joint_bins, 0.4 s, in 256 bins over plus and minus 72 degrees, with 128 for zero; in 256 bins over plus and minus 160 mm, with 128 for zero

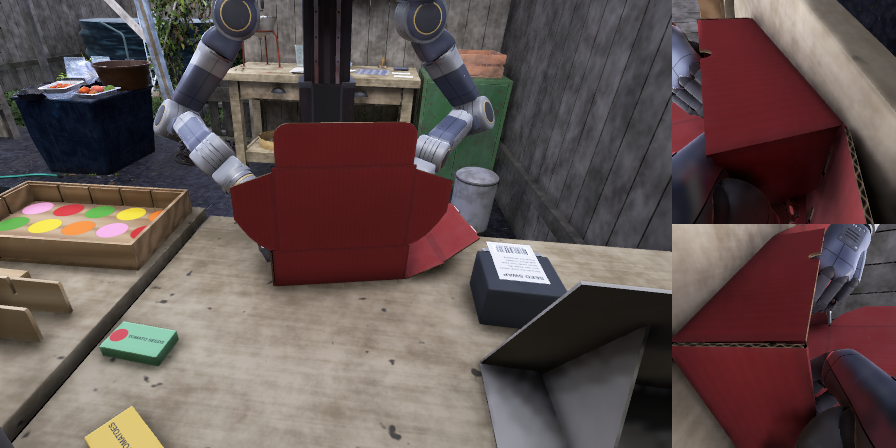R joints 82 34 -108 99 70 -37 -99, 472 -100 41, 69 11 -71, -5 99 10, 37, tips 15 21 124, 21 73 125, 4 73 125, -12 70 122, -27 72 109. L joints 95 36 -128 106 38 -25 -78, 445 113 26, 78 7 -63, -5 100 4, 0, tips 14 -43 123, 21 -56 126, 3 -53 125, -12 -52 120, -28 -50 109. Torso joints 587. Base. Camera 1078 -40 445, -87 6 -49, 5 100 2

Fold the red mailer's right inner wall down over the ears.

128 128 128 128 128 128 128 45 128 134 127 128 124 127 128 125 128 128 125 128 128 126 128 128 128 128 128 128 128 128 0 128 128 128 128 128 128 128 128 128 128 128 128 128 128 128 128 128 128 128
